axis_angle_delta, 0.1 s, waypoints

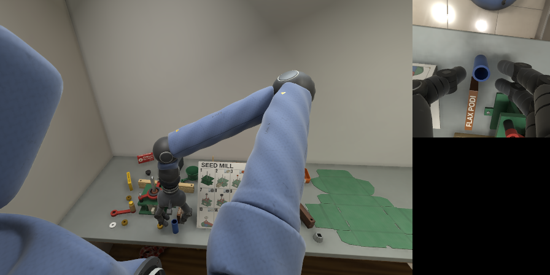R 503 -3 78, -1 2 -100, -17 99 2, 44, tips 0 -34 176, 15 33 178, -15 33 178. Base. Camera 10 -239 798, 84 16 -51, 19 -98 -1

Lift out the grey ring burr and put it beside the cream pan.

position: 1.2 1.4 4.8; rotation: -0.20 0.97 -0.17 0.1; gripper: 4.5; thumb: 0.0 0.0 0.0; index: 0.0 0.0 0.0; middle: 0.0 0.0 0.0
base: 0.0 0.0 0.0
